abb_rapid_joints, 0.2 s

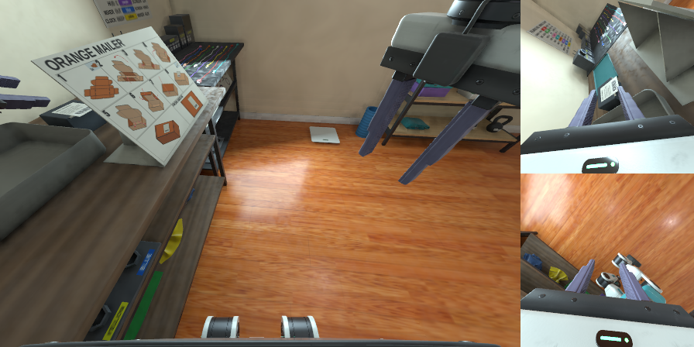R joints 136 48 -102 112 -53 99 -56, 350 -200 973, 0 0 -100, -87 -49 0, 60. L joints 109 92 -93 104 -117 48 -15, 573 555 988, 88 18 -44, -18 -72 -67, 50. Torso joints 189. Base. Head 0 47. Camera 150 0 1158, 68 0 -73, 0 -100 0
T_ROB_R: MoveAbsJ [136.3,47.8,-102.4,112.3,-53.2,99.3,-55.5], vmax, fine, tool0;
T_ROB_R: g_MoveTo 59.8;
T_ROB_L: MoveAbsJ [109.4,91.6,-92.9,103.8,-116.6,48.3,-15.5], vmax, fine, tool0;
T_ROB_L: g_MoveTo 50.2;
Set_torso [188.9];
Set_base [0.0,0.0,0.0];
Set_head [-0.1,47.0];

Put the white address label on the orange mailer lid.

T_ROB_L: MoveAbsJ [105.0,88.5,-95.8,99.9,-121.9,41.6,-10.2], vmax, fine, tool0;
Set_head [-0.2,46.8];
